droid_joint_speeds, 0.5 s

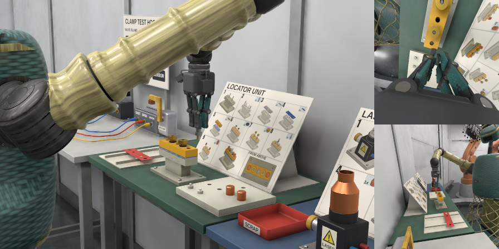R joints 127 30 58 111 117 71 -14, 665 -53 188, -1 0 -100, 99 -17 0, 11. Torso joints 575. Camera -411 -1201 520, 65 73 -21, 74 -67 0

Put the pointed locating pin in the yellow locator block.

[-0.07, -0.27, 0.07, -0.08, 0.03, -0.08, 0.18, 1.00, 0.000]
